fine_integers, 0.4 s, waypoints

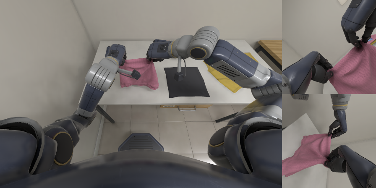R 492 -68 1080, 57 0 -82, 20 97 14, 0, tips 20 46 124, 20 63 126, 5 55 127, -12 50 122, -28 52 109. L 493 88 1080, 57 0 -82, -81 14 -57, 0, tips 14 -35 124, 22 -50 126, 2 -49 126, -13 -47 122, -28 -49 109. Base. Head 0 60. Camera 100 -1 1409, 50 0 -87, 0 -100 0
49245,-6765,107966,3078,25186,996,0,1968,4618,12413,2038,6291,12611,462,5472,12700,-1247,5031,12183,-2760,5182,10906,49260,8793,108041,-17246,19842,-5447,0,1386,-3495,12390,2212,-5009,12563,156,-4947,12633,-1270,-4677,12157,-2797,-4920,10904,0,0,0,-15,10483

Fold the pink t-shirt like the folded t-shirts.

47889,-5013,104791,3209,25660,914,0,1985,7912,10504,1986,4159,11783,459,4070,11965,-1248,5026,12185,-2754,5178,10907,47877,10526,104803,-17588,20249,-4998,0,1979,-6998,10705,1828,-2884,11480,555,-3729,11938,-1270,-4674,12158,-2789,-4917,10905,15,-20,-1,-3,10463
